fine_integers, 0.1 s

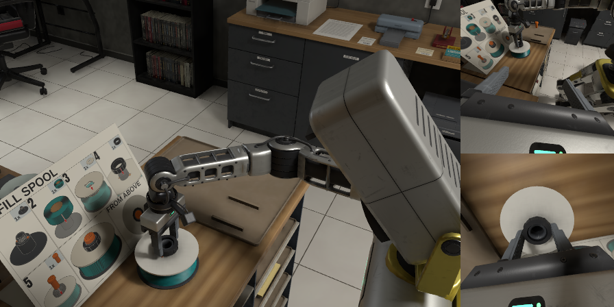R 558 -131 880, 0 0 -100, 11 99 0, 54. L 346 276 1072, 17 -88 -44, -98 -10 -18, 110. Base. Camera 143 504 1675, 30 -76 -58, -92 -38 2
55811,-13132,88018,1761,31349,-13,5357,34613,27577,107201,15872,-16046,11741,11000,0,0,0

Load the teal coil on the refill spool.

55811,-13140,88024,8557,30211,-17,4365,34610,27576,107203,15872,-16047,11741,11000,-16,0,-4
